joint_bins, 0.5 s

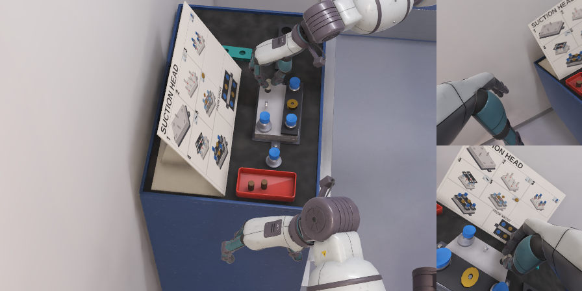R joints 10 104 42 116 84 -67 41, 688 -432 1041, 2 -1 -100, 100 -4 2, 5, tips 22 45 153, 34 68 155, 9 72 155. L joints 146 46 -74 116 80 -97 67, 683 124 1140, 0 0 -100, -100 0 0, 119, tips 22 14 152, 30 -130 154, 6 -130 154. Torso joints 268. Base. Camera 709 729 2489, 6 -54 -84, -100 -8 -2

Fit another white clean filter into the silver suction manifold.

126 126 126 130 124 131 130 0 128 128 128 128 128 128 128 128 128 128 128 128 128 128 128 128 255 128 128 128 128 128 128 128 128 128 128 128 128 128
